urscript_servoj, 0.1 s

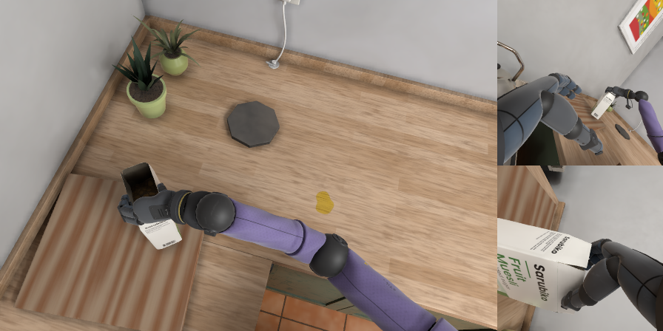R joints 78 33 -29 66 35 -61 -53, 738 -411 267, 61 -56 -55, 71 70 7, 60, tips 17 0 106, 26 76 107, 7 76 107. L joints 39 28 -14 122 71 -56 66, 486 95 262, -6 -98 -18, -99 8 -12, 83, tips 17 11 104, 26 -92 107, 7 -92 107. Torso joints 363. Camera 481 -194 1015, 8 -42 -90, -96 -27 5
servoj([1.3561, 0.5754, -0.5056, 1.1586, 0.6178, -1.0637, -0.9317]) # right
rq_move(71) # right
set_thumb([0.017, 0.000, 0.106]) # right
set_index([0.026, 0.076, 0.107]) # right
set_middle([0.007, 0.076, 0.107]) # right
servoj([0.6744, 0.4816, -0.2393, 2.1243, 1.2370, -0.9712, 1.1565]) # left
rq_move(0) # left
set_thumb([0.017, 0.011, 0.104]) # left
set_index([0.026, -0.092, 0.107]) # left
set_middle([0.007, -0.092, 0.107]) # left
set_torso([0.363])

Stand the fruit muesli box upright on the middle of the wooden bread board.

servoj([1.4429, 0.4413, -0.5458, 0.9442, 0.6024, -0.9645, -0.9963]) # right
rq_move(116) # right
set_thumb([0.016, 0.036, 0.102]) # right
set_index([0.026, 0.050, 0.101]) # right
set_middle([0.007, 0.062, 0.105]) # right
servoj([0.6726, 0.4826, -0.2381, 2.1257, 1.2384, -0.9709, 1.1559]) # left
